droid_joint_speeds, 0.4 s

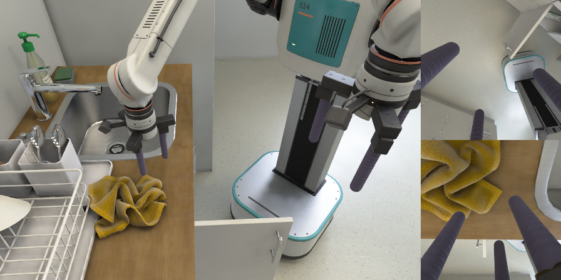R joints 126 -7 6 71 16 -64 25, 722 -132 953, 0 0 -100, 5 -100 0, 72. L joints 159 18 10 92 2 -83 34, 604 295 1172, 0 0 -100, 0 -100 0, 116. Torso joints 746. Camera 1021 353 1520, -55 -49 -67, -67 74 1

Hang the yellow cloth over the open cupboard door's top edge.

[-0.20, -0.02, -0.03, -0.03, -0.06, 0.20, -0.06, 0.38, 0.00, 0.00, 0.00, 0.00, 0.00, 0.00, 0.00, 0.00, 0.000]
